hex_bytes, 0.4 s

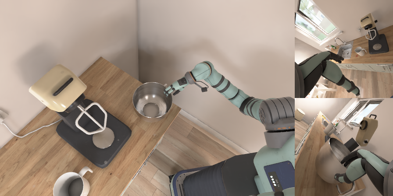R 150 865 463, -33 94 -11, -89 -35 -30, 34, tips 13 17 104, 18 63 105, 4 64 105. L 220 357 -7, 0 100 0, 99 0 16, 81, tips 13 10 103, 18 -89 104, 3 -89 105. Camera 1007, 3 89 45, 100 -3 0

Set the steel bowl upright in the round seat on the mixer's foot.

80974F9D5800800800C218048987DB8007A27F28007C57F1800800800800800800000800800800800800800800800800
